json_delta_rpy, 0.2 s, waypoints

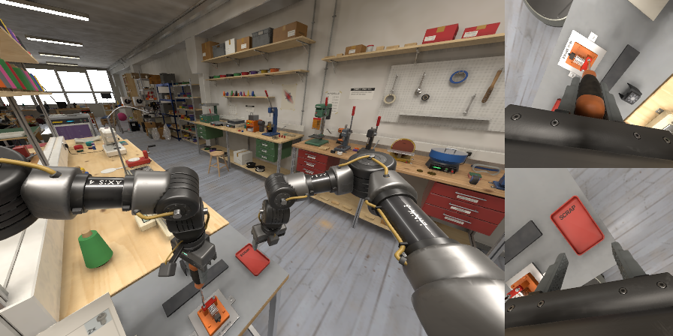R 561 -249 146, 31 0 -95, 0 -100 0, 70. L 480 -6 212, 0 0 -100, 76 64 0, 29. Base. Camera 138 -34 672, 85 -33 -40, -36 -93 0

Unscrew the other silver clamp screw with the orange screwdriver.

{"right": {"position": {"x": -0.7, "y": 0.2, "z": 0.3}, "rotation": {"roll": 0.0, "pitch": -0.1, "yaw": 0.0}}, "left": {"position": {"x": -1.0, "y": 0.4, "z": 2.1}, "rotation": {"roll": 0.0, "pitch": -0.1, "yaw": -25.8}, "grip": 0.00}}
